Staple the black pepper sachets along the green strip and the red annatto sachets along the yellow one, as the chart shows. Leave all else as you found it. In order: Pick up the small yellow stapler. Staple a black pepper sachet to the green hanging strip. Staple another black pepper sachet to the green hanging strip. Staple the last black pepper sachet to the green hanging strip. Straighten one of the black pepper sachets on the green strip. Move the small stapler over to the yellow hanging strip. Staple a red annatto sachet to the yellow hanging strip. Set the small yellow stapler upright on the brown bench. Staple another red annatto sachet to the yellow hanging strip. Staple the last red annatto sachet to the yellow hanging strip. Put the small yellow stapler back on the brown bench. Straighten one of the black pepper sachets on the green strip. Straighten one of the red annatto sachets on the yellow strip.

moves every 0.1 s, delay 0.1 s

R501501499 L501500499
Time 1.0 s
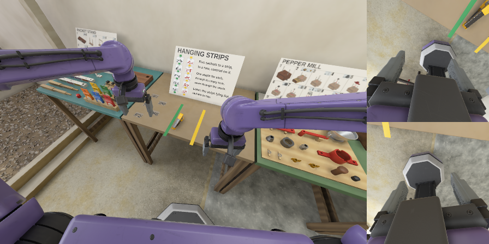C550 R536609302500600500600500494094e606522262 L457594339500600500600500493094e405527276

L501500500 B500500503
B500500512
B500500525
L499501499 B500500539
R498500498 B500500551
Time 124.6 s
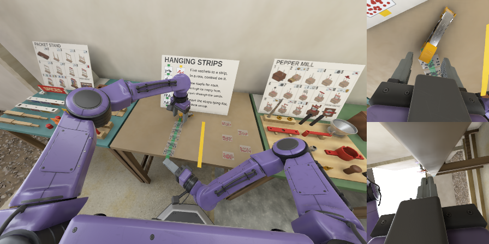C550 R481638307424500564500600499002e592597296 L498631368496600497566501425062e442562312

L502498508499519501500
hold
hold
hold
L501500500
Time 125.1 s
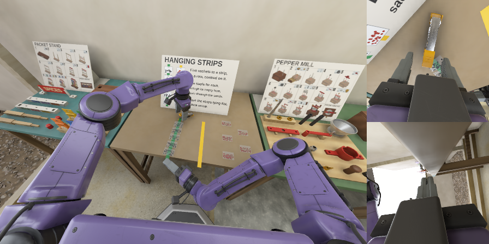C550 R481638307424500564500600500002e592597296 L498630371494600496548500413062e445563312

hold
L500500499500500500460
L500500500500500500460
L500500500500500500460
L500500500500500500471
hold
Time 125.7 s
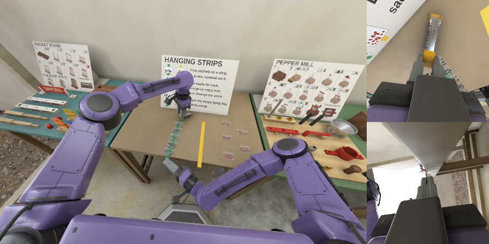C550 R481638307423500564500600500002e592597296 L498630371494600497548500412020e445563312

hold
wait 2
L499500496500496500500
L498500493500492500500
L497500490500488500500
L497500488500485500500
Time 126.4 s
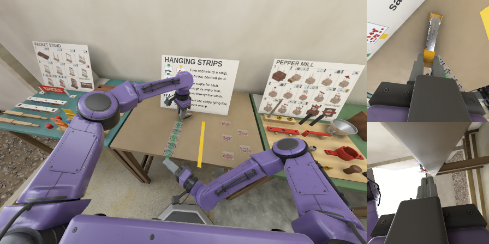C550 R481638307423500564500600500002e592597296 L498630369494600496554500416020e443562312

L497500487500485500500
L497500488500486500500
L497500491500490500500
hold
hold
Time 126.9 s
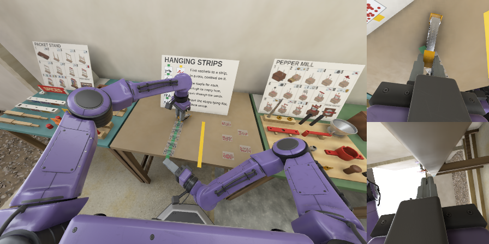C550 R481638307423500564500600500002e592597296 L497630365495600496566500425020e440559311

hold
hold
L500500500500500500512
hold
hold
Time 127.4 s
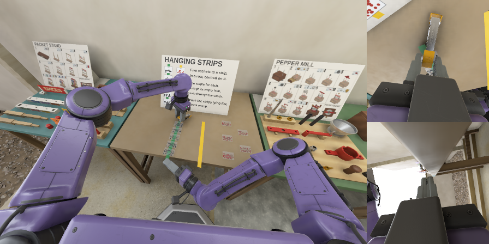C550 R481638307423500564500600500002e592597296 L497630365495600496567500426032e440559311

hold
L500499500
L501492501e499501500
L502482502
L505468506
L507457509499500499500
L509457510
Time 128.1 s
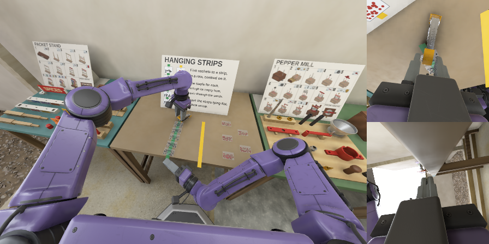C550 R481638307424500564500600500002e592597296 L498625366495600496567500426032e441557311

L508463510
L506476507500500500500
hold
hold
L500498500500500500468
